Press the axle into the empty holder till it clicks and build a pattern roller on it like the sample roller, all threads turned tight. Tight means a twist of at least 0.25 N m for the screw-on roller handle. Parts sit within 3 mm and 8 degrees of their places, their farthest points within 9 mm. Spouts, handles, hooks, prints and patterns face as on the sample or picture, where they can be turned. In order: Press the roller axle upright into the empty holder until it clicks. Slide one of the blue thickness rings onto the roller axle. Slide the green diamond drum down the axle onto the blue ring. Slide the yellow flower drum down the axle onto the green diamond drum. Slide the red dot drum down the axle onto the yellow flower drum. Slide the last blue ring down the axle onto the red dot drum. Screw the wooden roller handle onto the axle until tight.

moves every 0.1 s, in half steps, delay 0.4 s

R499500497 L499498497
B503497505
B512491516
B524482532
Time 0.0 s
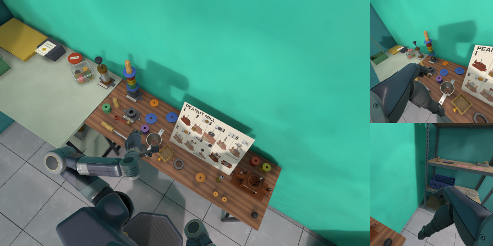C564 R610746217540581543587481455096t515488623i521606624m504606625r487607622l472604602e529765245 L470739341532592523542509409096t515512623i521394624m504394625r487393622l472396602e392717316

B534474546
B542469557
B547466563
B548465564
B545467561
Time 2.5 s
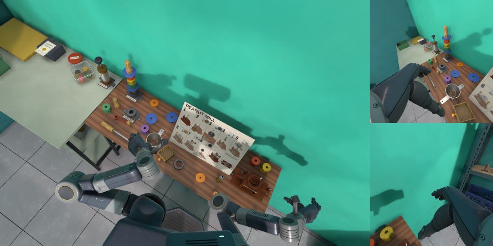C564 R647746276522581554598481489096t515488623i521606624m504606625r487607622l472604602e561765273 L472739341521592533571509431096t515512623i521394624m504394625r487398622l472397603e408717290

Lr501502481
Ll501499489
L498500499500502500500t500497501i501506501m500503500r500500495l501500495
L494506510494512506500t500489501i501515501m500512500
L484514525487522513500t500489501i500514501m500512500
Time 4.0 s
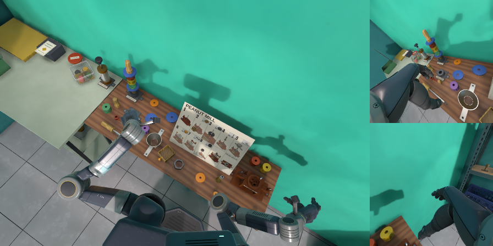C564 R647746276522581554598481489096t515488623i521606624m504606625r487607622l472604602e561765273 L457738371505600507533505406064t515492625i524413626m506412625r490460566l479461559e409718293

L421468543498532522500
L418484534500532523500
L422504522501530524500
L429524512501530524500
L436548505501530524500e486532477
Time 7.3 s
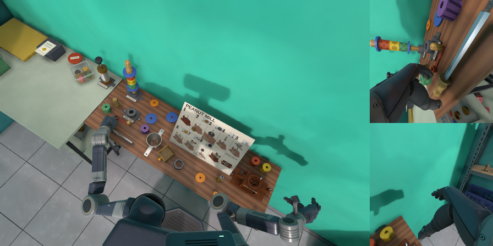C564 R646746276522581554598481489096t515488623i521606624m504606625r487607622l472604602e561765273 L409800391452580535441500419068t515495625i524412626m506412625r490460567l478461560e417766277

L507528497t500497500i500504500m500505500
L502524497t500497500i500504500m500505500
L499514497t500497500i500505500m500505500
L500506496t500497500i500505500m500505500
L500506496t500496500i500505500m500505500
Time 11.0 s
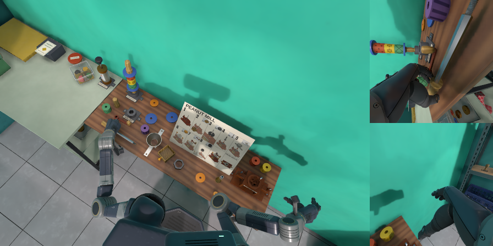C564 R646746276522581554598481489096t515488623i521606624m504606625r487607622l472604602e561765273 L412806390447576537443500418034t515478625i524428625m506429626r490460567l478461560e424776275

Lt502475492i499513497m500512496
Lt502475492m500512496r500500497l501500497
Lm500512495r500500497
Ll501499498e505506503
Lr500500497l501499498
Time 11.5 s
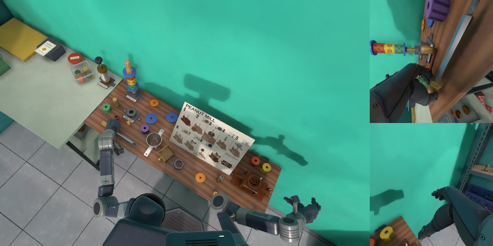C564 R646746276522581554598481489096t515488623i521606624m504606625r487607622l472604602e561765273 L412806390447577537443500418024t515473624i524433625m506433625r490460564l478461558e425777275

Ll500500498
Lt503475491r500499497l500500498e505504503
hold
Lr500499498l500499498
L501496498498498499500
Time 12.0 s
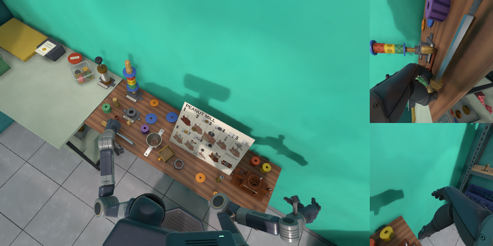C564 R646746276522581554598481489096t515488623i521606624m504606625r487607622l472604602e561765273 L412806390447576537443500418023t515472624i525434625m507434625r490460560l479460555e426778275

L500490500494490491500e509502520
L499484502488482481500t503476492r500499499l500499499e517506537
L501478503486478477500e514500546
L502474504485476474500i497512496e500486545
L505466508488476474500r499499499
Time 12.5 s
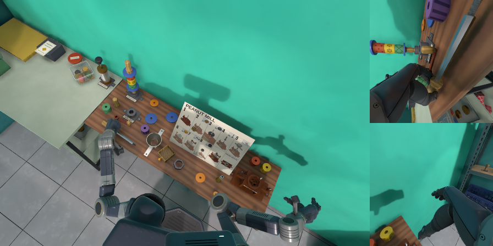C564 R646746276522581554598481489096t515488623i521606624m504606625r487607622l472604602e561765273 L412806390448578535444499417023t515472624i525433626m507434625r490459557l478459552e427779277

L508462510488476474500
L512462515488476474500
L516462519491478473500
L518464523494478472500
L520464524494476472500
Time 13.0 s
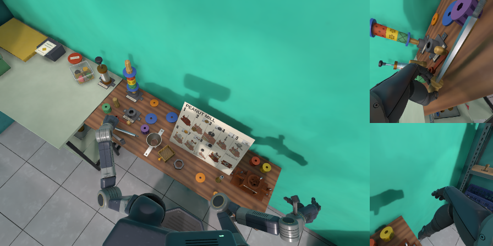C564 R646746276522581554598481489096t515488623i521606624m504606625r487607622l472604602e561765273 L413800391462591515462499407023t515472624i524433625m507434625r490458556l478458551e427775289

L525466525495476471500
L525468525496476472500
L525470525496476472500
L525472525499478471500
L526474523502478471500
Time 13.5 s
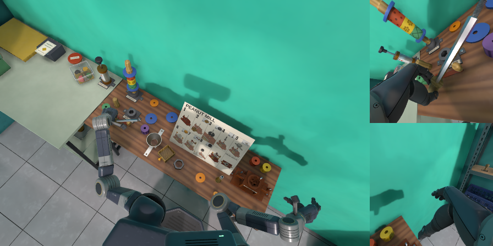C564 R646746276522581554598481489096t515488623i521606624m504606625r487607622l472604602e561765273 L418791397486599501484498401023t515472624i523433625m507434625r489457556l478458551e427766301

L527474521502476471500
L528474522502476471500
L528478522504478472500e508492514
L528482520505478473500
L525486516505476473500
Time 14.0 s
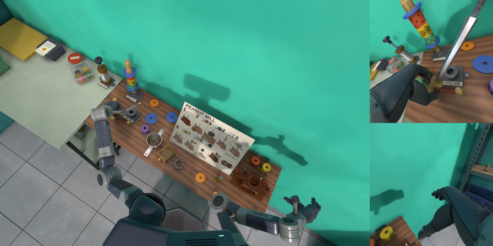C564 R646746276522581554598481489096t515488623i521606624m504606625r487607622l472604602e561765273 L426785405514599499505498400023t515472624i523433625m507434625r489457556l478458551e430762308

L524490515506476471500
L520494513508476472500
L516500508510476473500
L512504503511478471500
L507508500512478472500
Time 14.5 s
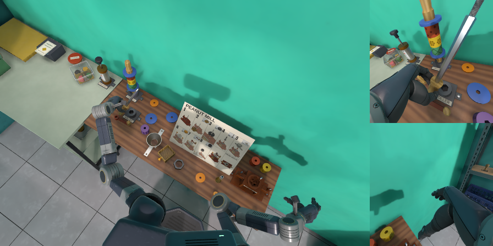C564 R646746276522581554598481489096t515488623i521606624m504606625r487607622l472604602e561765272 L435780411539592508527497404023t515472624i523433625m507434625r489457556l478458551e433763310

L506512499513476475500
L505512496513476475500
L501512494515478476500
L499506494511486483500
L500500496504494493500
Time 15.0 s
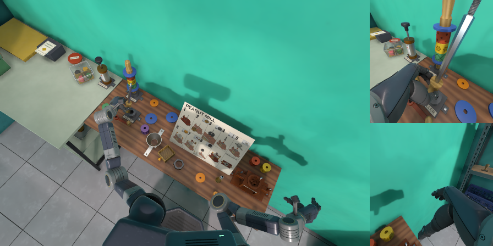C564 R646746276522581554598481489096t515488623i521606624m504606625r487607622l472604602e561765272 L439781414557577527546496411023t515472624i523433625m507434625r489457556l478458551e438773305

hold
hold
hold
hold
L500498496502502501500
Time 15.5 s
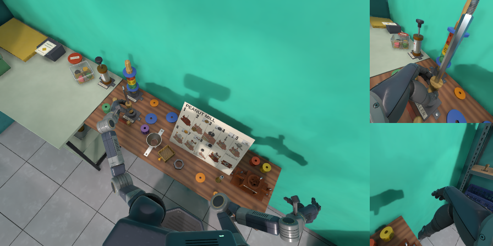C564 R646746276522581554598481489096t515488623i521606624m504606625r487607622l472604602e561765272 L439783414563565541558496418023t515472624i523433625m507434625r489457556l478458551e441779301

L504502493507502504500
L504506493507502504500
L503506495
L502506497503500499500
L502508497
L499506497
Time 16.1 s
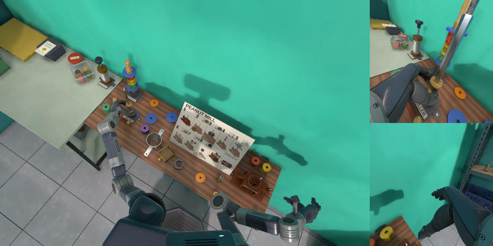C564 R646746276522581554598481489096t515488623i521606624m504606625r487607622l472604602e561765272 L440785414562566542556500417023t515472624i523433625m507434625r489457556l478458551e442781300

L499502497
hold
hold
hold
L499516497
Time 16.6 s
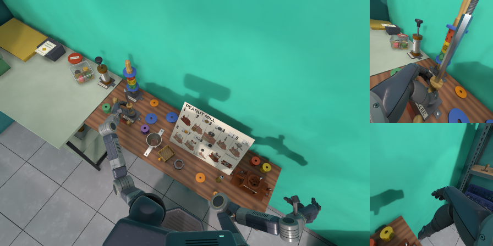C564 R646746276522581554598481489096t515488623i521606624m504606625r487607622l472604602e561765272 L440787414563565543556500417023t515472624i523433625m507434625r489457556l478458551e443782299

L499534497
L502538497t501476492i499512497m499512496e503508492
L501528498
L499520497
L502524497
hold
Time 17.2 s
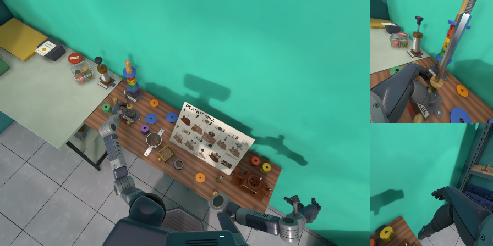C564 R646746276522581554598481489096t515488623i521606624m504606625r487607622l472604602e561765272 L440792414563565543556500417023t516472624i523433625m506434625r489457556l478458551e444783298

L503522499t498476491m500510496
hold
hold
L503510499t496476492
L503500499
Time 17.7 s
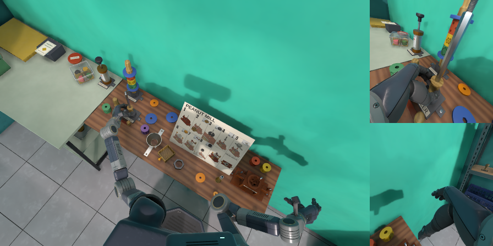C564 R647746275522581554598481489096t515488623i521606624m504606625r487607622l472604602e561765272 L440794414563564544557502418023t518472624i525433626m506435625r489457556l478458551e444784297

L501492498
L501486498
L501486498
hold
hold
hold
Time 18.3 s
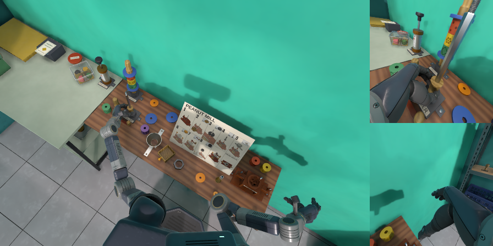C564 R646746276522581554598481489096t515488623i521606624m504606625r487607622l472604602e561765273 L440794414563565543556500417023t516473624i524433626m506435625r489457556l478458551e444783297

L500496496500500500500
hold
hold
hold
L499494497t502479494i499509497m500509497
L499492497501502503500t501491498i500504499m500504499
